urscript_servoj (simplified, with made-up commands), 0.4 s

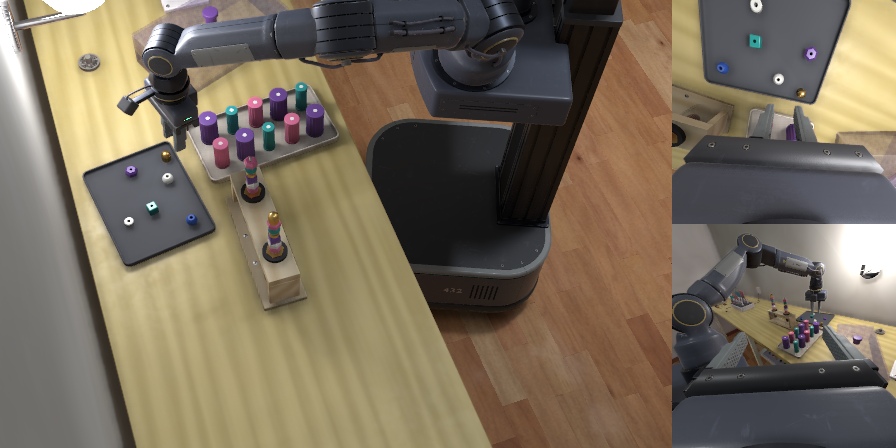R joints 17 2 -11 151 73 72 24, 268 -78 301, 33 94 -10, 94 -34 -6, 110. L joints 26 55 26 61 132 -67 47, 609 363 100, 4 5 -100, 63 -78 -1, 28. Torso joints 521. Base. Camera 289 1452 1537, 1 -54 -84, -100 -6 3
right: servoj([0.2971, 0.0319, -0.1950, 2.6438, 1.2678, 1.2498, 0.4228])
right: rq_move(0)
left: servoj([0.4567, 0.9535, 0.4556, 1.0729, 2.3105, -1.1707, 0.8135])
left: rq_move(190)
set_torso([0.521])
set_base([0.000, 0.000, 0.0000])

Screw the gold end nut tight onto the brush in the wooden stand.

right: servoj([0.2977, 0.0320, -0.1955, 2.6444, 1.2665, 1.2509, 0.4220])
left: servoj([0.4122, 1.1146, 0.4683, 0.8685, 2.3204, -1.2384, 0.7198])
